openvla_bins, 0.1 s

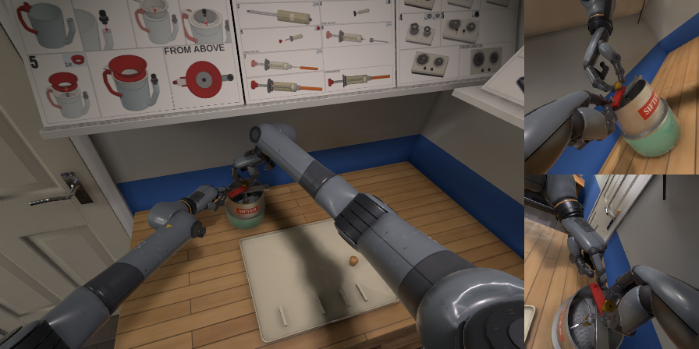R -57 27 834, -2 76 65, -96 -20 21, 16, tips 17 31 123, 25 65 125, 6 63 124, -13 41 57. L -150 104 831, 21 40 89, -40 87 -29, 0, tips 35 -77 94, 30 -110 121, 6 -40 65, -13 -37 60. Base. Camera 743, 0 -75 -66

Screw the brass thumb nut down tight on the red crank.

127 129 128 128 133 132 4 128 128 128 128 128 128 128 128 128 128 128 128 128 128 128 128 128 128 0 128 128 128 128 128 128 128 128 128 128 128 128 128 128 128
